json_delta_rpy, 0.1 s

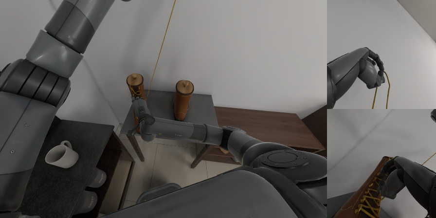R 595 11 156, 83 2 -56, 56 9 83, 0, tips 17 35 108, 25 58 109, 6 44 75, -13 40 67. L 635 -246 692, -3 -98 -19, -52 18 -84, 0, tips 16 -38 109, 24 -50 108, 6 -44 65, -13 -42 58. Base. Camera 125 -20 630, 62 -17 -76, -27 -96 0

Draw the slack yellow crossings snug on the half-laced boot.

{"right": {"grip": 0.01}, "left": {"position": {"x": -0.2, "y": 0.1, "z": 1.4}}}
